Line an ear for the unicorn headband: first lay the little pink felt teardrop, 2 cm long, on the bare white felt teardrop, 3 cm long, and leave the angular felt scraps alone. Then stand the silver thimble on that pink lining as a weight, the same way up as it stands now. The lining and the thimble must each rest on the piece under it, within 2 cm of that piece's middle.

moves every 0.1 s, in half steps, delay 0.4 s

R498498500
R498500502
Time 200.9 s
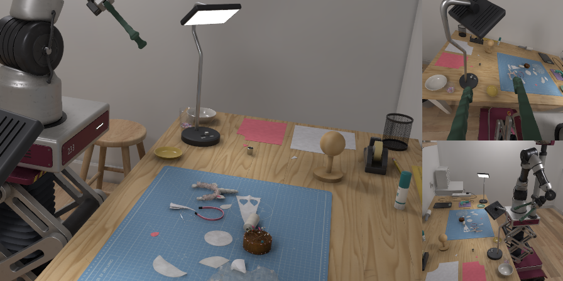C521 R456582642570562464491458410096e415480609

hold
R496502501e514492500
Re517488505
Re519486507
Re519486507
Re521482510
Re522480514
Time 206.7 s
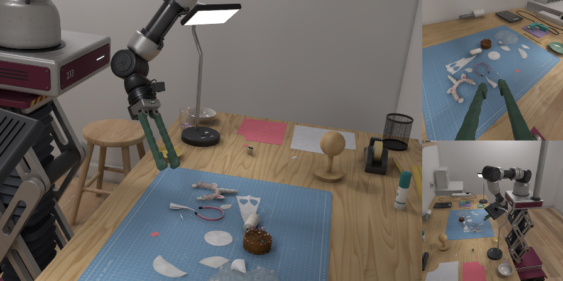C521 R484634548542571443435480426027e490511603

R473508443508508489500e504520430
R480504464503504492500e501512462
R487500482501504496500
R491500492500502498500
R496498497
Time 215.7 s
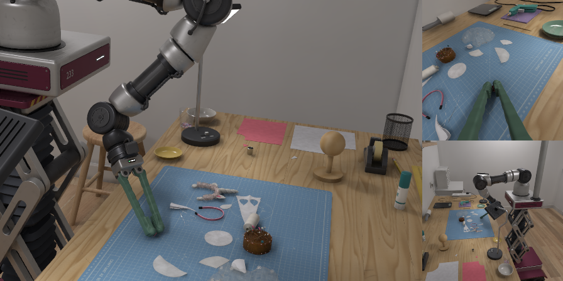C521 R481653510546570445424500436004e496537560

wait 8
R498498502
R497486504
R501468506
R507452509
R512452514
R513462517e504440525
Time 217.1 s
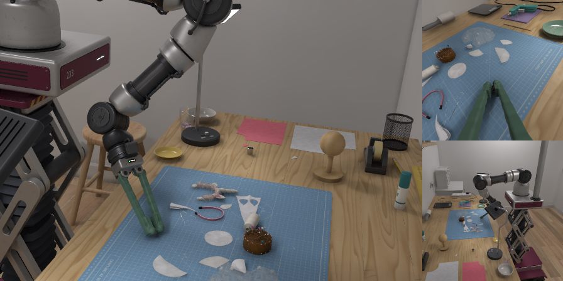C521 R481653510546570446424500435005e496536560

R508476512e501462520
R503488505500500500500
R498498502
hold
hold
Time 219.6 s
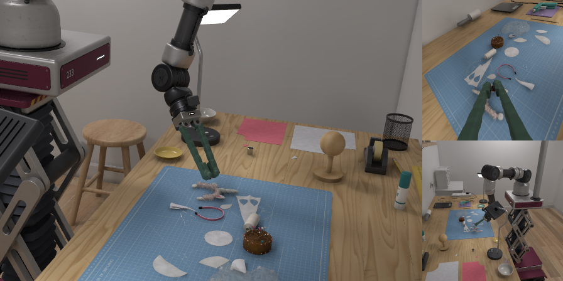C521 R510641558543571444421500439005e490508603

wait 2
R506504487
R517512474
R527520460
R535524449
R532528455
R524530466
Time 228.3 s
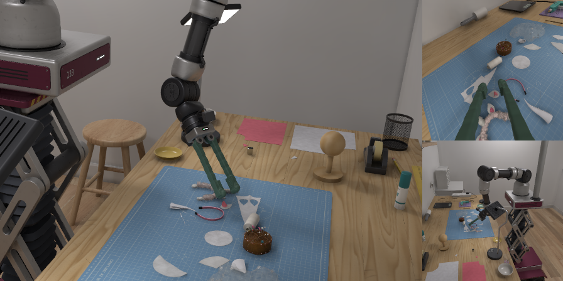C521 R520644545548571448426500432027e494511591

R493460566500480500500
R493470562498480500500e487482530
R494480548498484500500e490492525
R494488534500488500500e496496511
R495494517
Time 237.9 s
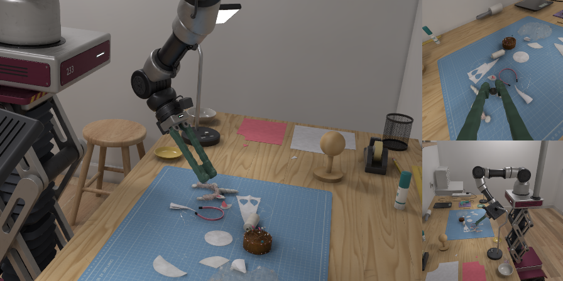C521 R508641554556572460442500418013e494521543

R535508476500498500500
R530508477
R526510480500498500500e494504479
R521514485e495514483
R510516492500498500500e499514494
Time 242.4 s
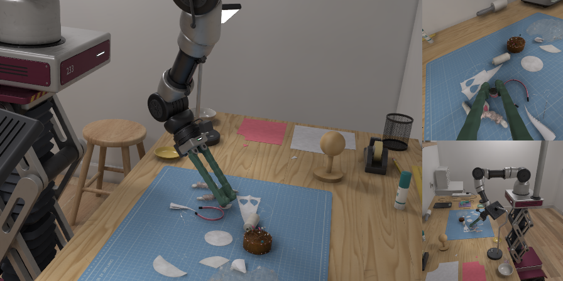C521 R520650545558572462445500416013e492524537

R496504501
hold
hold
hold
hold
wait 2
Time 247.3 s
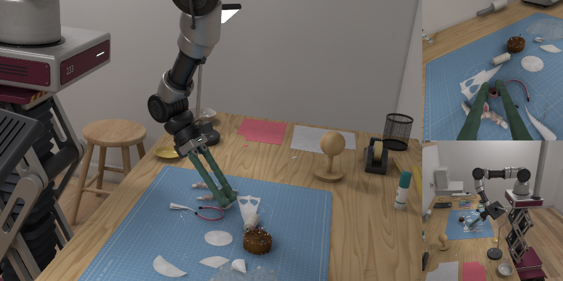C521 R520651545558572462445500416013e492524537

R498498500
hold
hold
hold
R496498499500500498510
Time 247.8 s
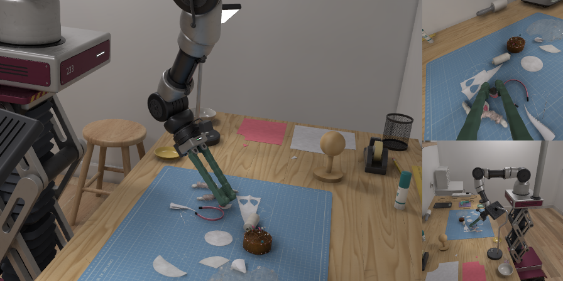C521 R520650545558572462445500417013e492524537

R496500499500500498504
R496500501500500500500
hold
R498498502500500500506
hold
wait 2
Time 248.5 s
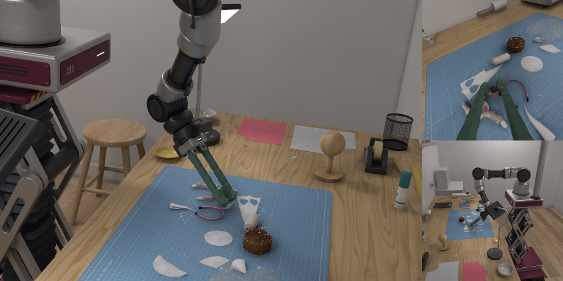C521 R520650545558572462445500416017e492524537

R496500499500500500506
hold
hold
hold
hold
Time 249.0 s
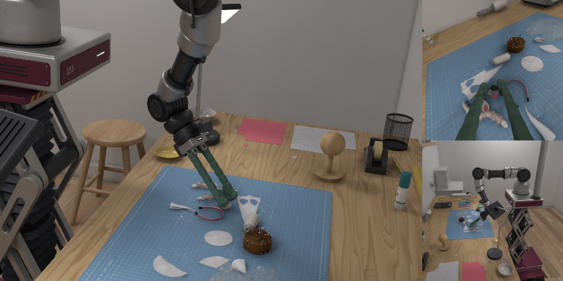C521 R520650545558572462445500416023e492524537

hold
hold
hold
hold
R498498502500500500496
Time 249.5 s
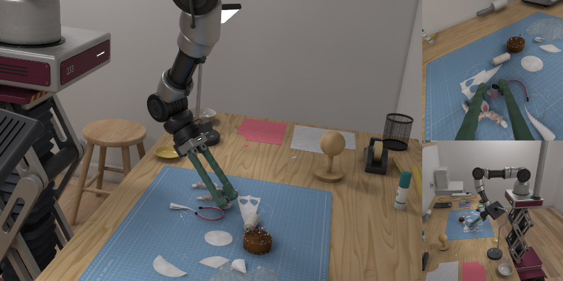C521 R520651545558572462445500416029e492524537

hold
hold
hold
R498498500498500500496
hold
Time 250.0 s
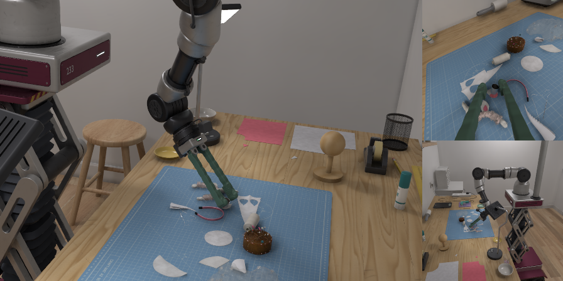C521 R520650545558572462445500416025e492524537

R498500500
R500502498
hold
hold
hold
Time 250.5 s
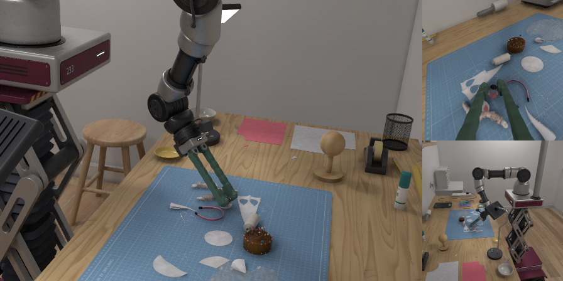C521 R520650545558572462445500416021e492524537

R498500498507500509503
R501502494511500518500
R503500492515500521500
R501500494515500521500e488470476
R498500498
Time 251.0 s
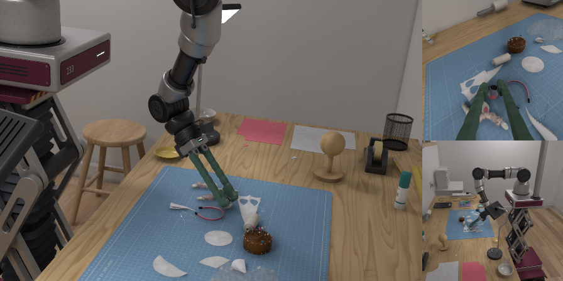C521 R521651545558572462445500416021e492524537

hold
hold
R496498499500500500493
hold
hold
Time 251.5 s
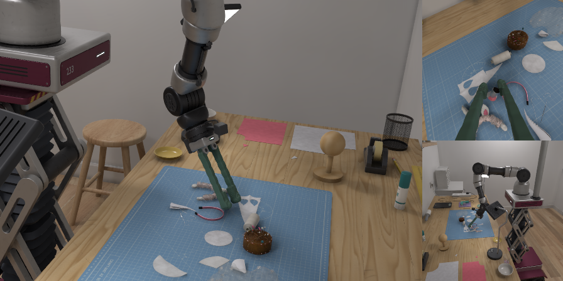C521 R522651543546584470445500417024e489515531

R498500502
R498500502500500500495
hold
R496498499500500500496
hold
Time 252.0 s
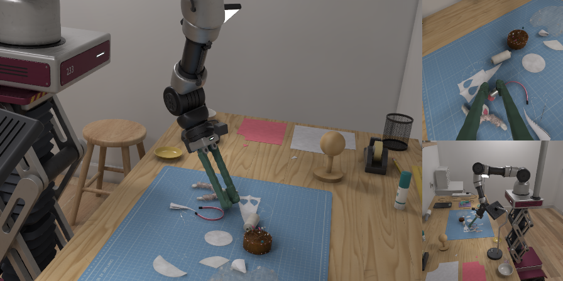C521 R522651543546584470445500416017e489515531

hold
hold
hold
R496494499
R496490499
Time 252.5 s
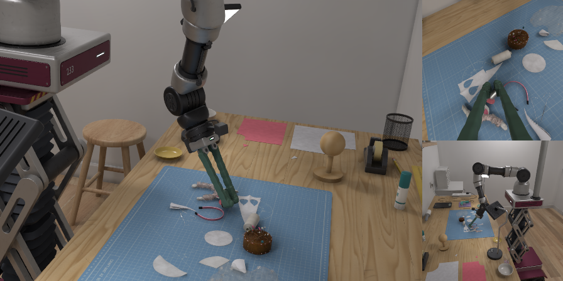C521 R522651543546584470445500416006e489515531

R496486499
R498486502
R498490502
hold
R496498499
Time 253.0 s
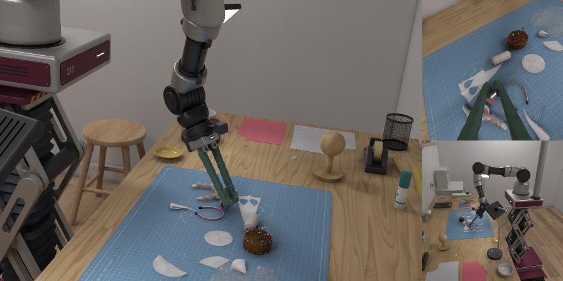C521 R522650543546584470445500416006e489514531

hold
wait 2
R494490501500500500512
R491478503498500498530
R482472509495500495500
R475472514493500491510
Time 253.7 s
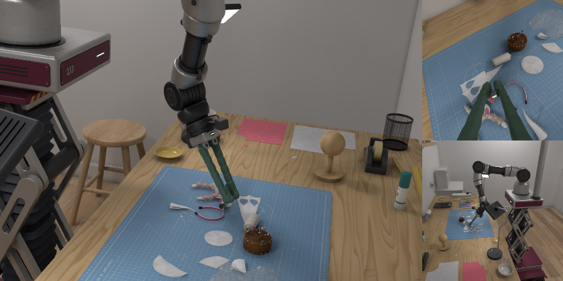C521 R522648543546584470445500416006e489512531

R475478514493500491500
R480486511495500493500
R486492508
hold
hold
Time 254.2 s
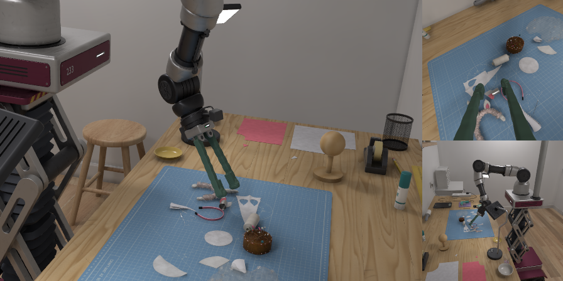C521 R519643545549581468445500416043e489509533

hold
hold
R496500501498506500500
R496500501498514500500
R498502502498522498500
R500502502498528498497
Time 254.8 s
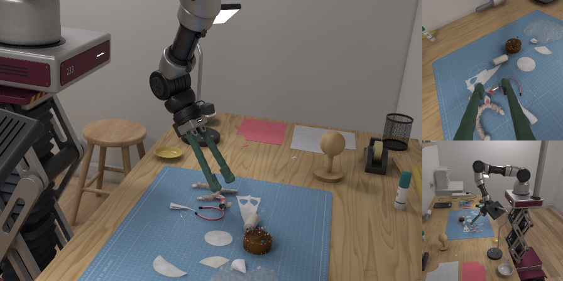C521 R517641547551579467445500416043e490510534

R500504502498532500500
R500504502498536500497
R499504504498536500500e507522515
R498502502498536500500
R498502502498536500500
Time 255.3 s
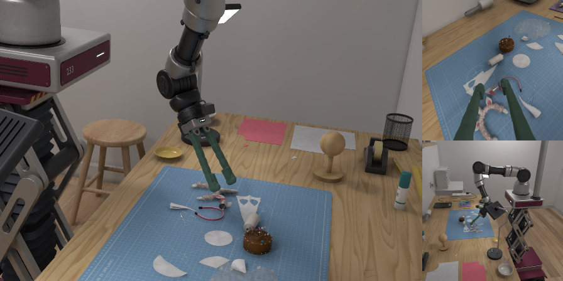C521 R517642547545578457431500428040e492512538

R497504504498536500496
R500504502496538499500
R500502502496538497500e504534511
R497504504498536498500
R495504503498536500496
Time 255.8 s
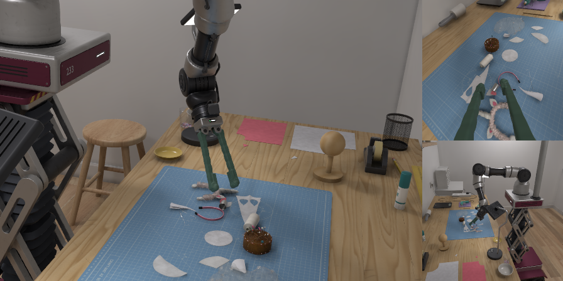C521 R517643548528577443411499455034e494515544

R499500504498536500500
R499502504498536500500
R497504504498534500500e501542506
R497502504498530498500
R498500502498522498500
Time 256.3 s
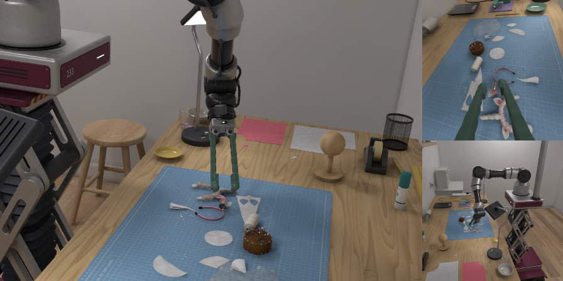C521 R518644548507575435401499489029e495521547

R496504501500514500497
R498500502500506500500
hold
R496498501
R496498501500500500500
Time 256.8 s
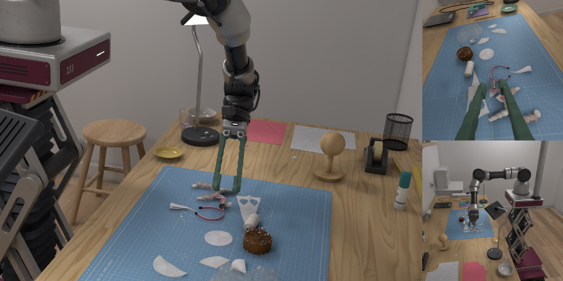C521 R518646549489574434401500516029e495526549

hold
hold
hold
hold
R495506491500502500500
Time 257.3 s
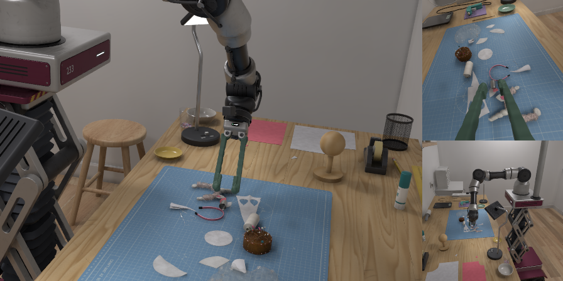C521 R518646549488574434402500518026e495527549

R493516483500504500500
R492524478500506500500e495544491
R493524481e495548491
R494522487500502498500e496540497
R495516493
R498506498
R498500500500500500500
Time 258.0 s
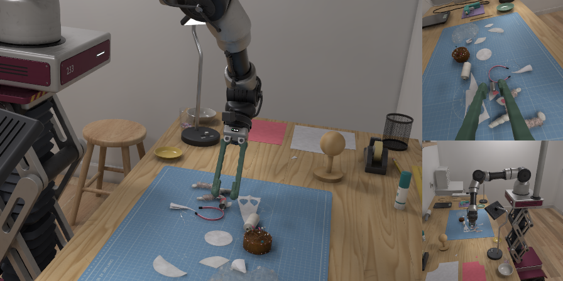C521 R517649546486574435402499520026e495530547

hold
R498498502500500500493
hold
hold
hold
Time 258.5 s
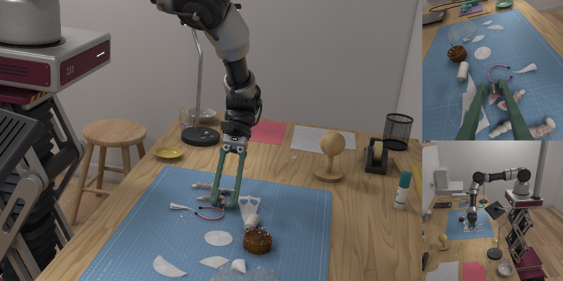C521 R517653544486574435402500521026e494533546

R496498501500500500491
hold
hold
hold
hold
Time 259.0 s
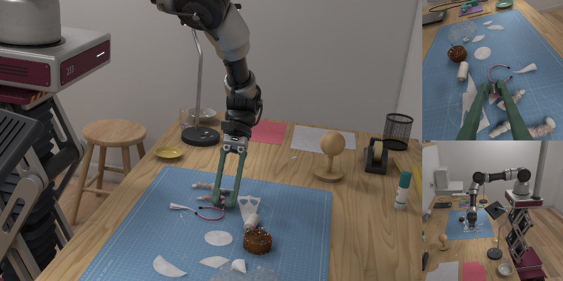C521 R517653544485574435402500521019e494533546

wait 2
R498492500
R498488500500498498500
R502492500500488498500
R506496499500476500500
R511498498498470500500
R511498496498468500500
R511498498500468500500e500510500
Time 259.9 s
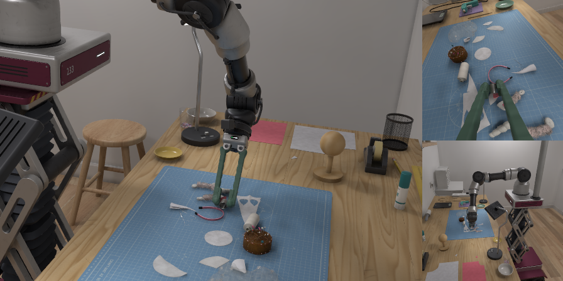C521 R517652544486575435402500521016e494532546

R509498497500472500500
R502502498500484500500
R500504500500494500500
R498504502
R496502499
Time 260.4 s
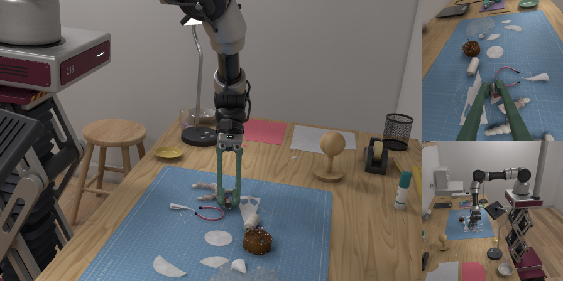C521 R520652543504574433400500494016e495528547

R496500499
hold
hold
R498498502500500500510
hold
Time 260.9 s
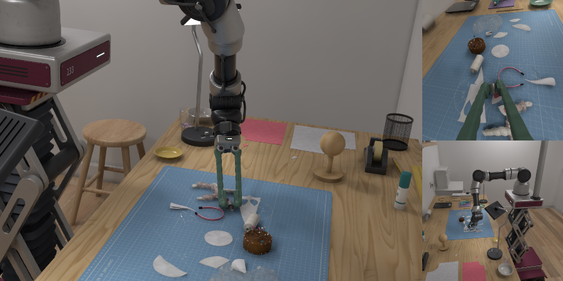C521 R521653543509574434401500487016e495528547

R496498501500500500506
R496498499
hold
hold
R498494502
R498488502
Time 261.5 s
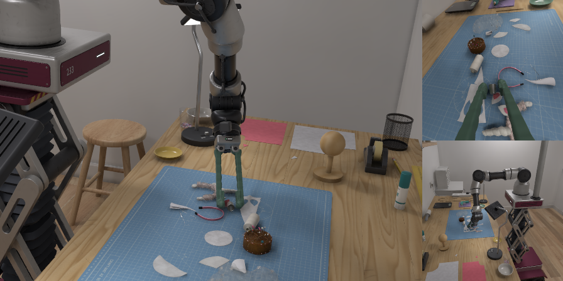C521 R521653543508574434401500487026e495528547

R496482501
R496480499
R496480499
R498482502
R498488502
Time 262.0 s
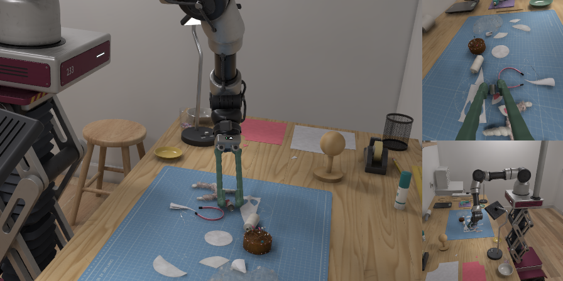C521 R521652543509574434401500487023e495527547

hold
hold
hold
R495498503500500500487
R495498505500500500477
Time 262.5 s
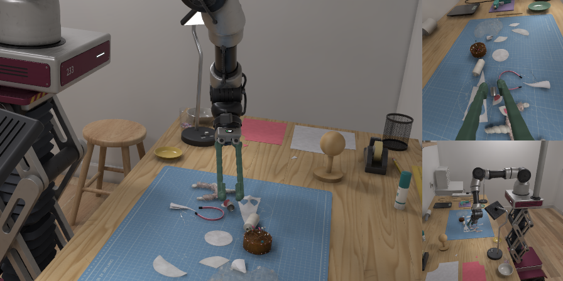C521 R521648543508574434401500487023e495523546

R497498506
R497498508
R496498511496504499500
R496500513492506499500
R496502513492506499500
R496506511494506499500
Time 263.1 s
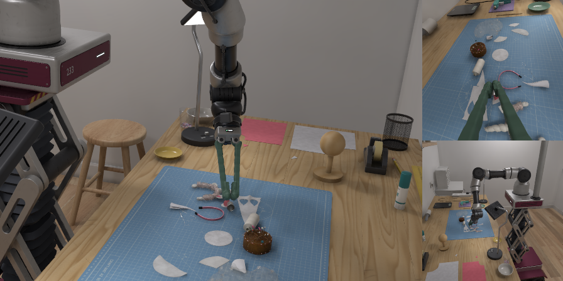C521 R521648544508574434401500487000e495523547

R496510510
R497512508
R497512508
R497512506e498534502
R497512504
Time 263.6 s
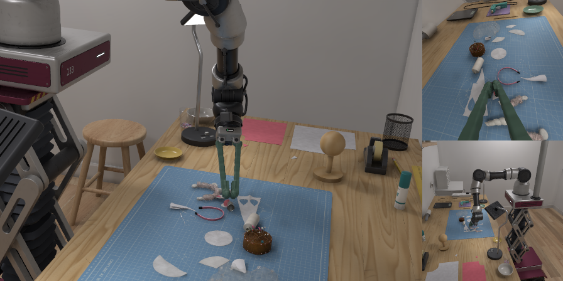C521 R521648547506571430400500491000e496527552

R498510502
R496510501
hold
hold
R497506495506500499500
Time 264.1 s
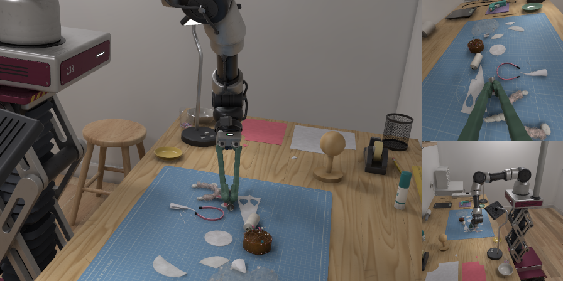C521 R521652548506571429400500492000e496531554

R497504495512500500500
R497504493520500501500
R497506493524500502500
R497506493526500502500
R499508496526500502500
